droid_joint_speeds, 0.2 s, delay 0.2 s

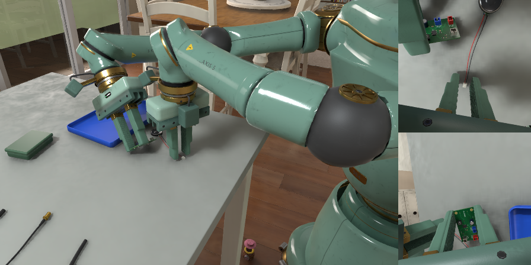R joints 102 13 -62 39 146 -116 19, 686 -68 28, -23 64 -73, 64 -46 -61, 29. L joints 112 1 -84 67 129 -118 37, 602 -35 18, -1 0 -100, -94 -35 1, 18. Torso joints 117. Camera 702 463 371, -23 -82 -52, -97 26 2

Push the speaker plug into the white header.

[0.01, 0.01, 0.00, 0.01, 0.00, 0.00, 0.01, 1.00, -0.04, -0.01, 0.04, 0.00, -0.04, -0.03, 0.02, 0.84, -0.003]
